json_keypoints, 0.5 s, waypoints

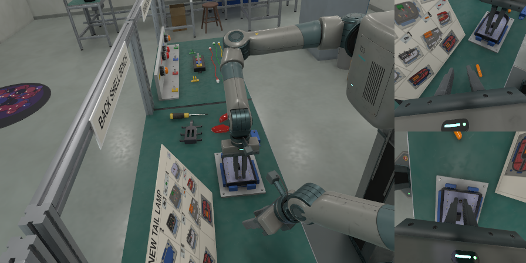R 543 30 895, 0 0 -100, 100 0 0, 16. L 549 289 973, 36 -47 -81, -79 -61 0, 40. Base. Camera 671 804 1705, 2 -80 -60, -99 5 -10
{"right": {"points": [542.2, 29.7, 1015.2, 524.8, 29.7, 895.1, 560.5, 29.6, 895.3]}, "left": {"points": [505.8, 345.2, 1070.3, 525.6, 271.0, 973.4, 572.8, 307.7, 973.4]}, "base": [0.0, 0.0, 0.000]}

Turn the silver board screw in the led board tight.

{"right": {"points": [541.3, 30.0, 1015.3, 536.2, 13.2, 895.3, 548.6, 46.7, 895.4]}, "left": {"points": [505.8, 345.1, 1070.5, 525.7, 270.9, 973.6, 572.9, 307.6, 973.6]}, "base": [0.1, 0.0, 0.000]}
